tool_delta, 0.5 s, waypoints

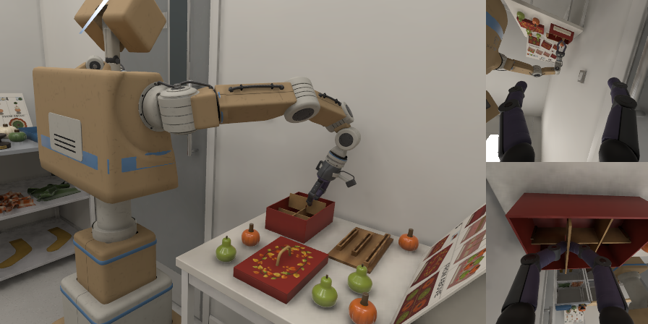R 243 374 973, -33 93 16, -61 -8 -79, 0, tips 0 -7 145, 0 7 146. L -357 84 1321, 84 35 -41, 34 26 91, 126, tips 0 75 146, 0 -74 147. Base. Camera 450, 1 25 97, 100 -5 0

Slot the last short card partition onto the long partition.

R511498530500500500501t500509496i500486494 L500500500 B500500500
